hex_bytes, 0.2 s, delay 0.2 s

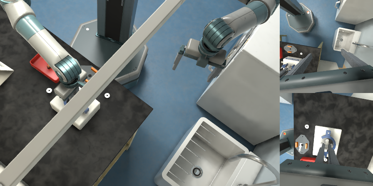R -127 1144 443, 0 100 0, -60 0 -80, 15. L 324 947 491, 0 100 0, 95 0 -31, 128. Camera 1282, 12 92 38, 99 -13 0

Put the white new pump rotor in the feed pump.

7FD7FF83E800800800F23800800800800800800000
